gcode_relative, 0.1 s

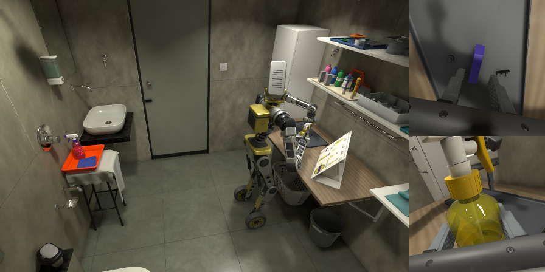R 379 -4 941, 60 79 -10, 79 -61 -1, 60. L 527 148 899, -1 0 -100, -93 38 1, 40. Base. Camera -812 -1464 2003, 17 82 -54, 98 -21 0

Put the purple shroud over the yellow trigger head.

T1 G91 G1 X0.0 Y0.0 Z0.0 A0.0 B0.0 C0.0 S50.3
T2 G91 G1 X0.5 Y0.5 Z-7.1 A-0.1 B0.0 C0.2 S39.7
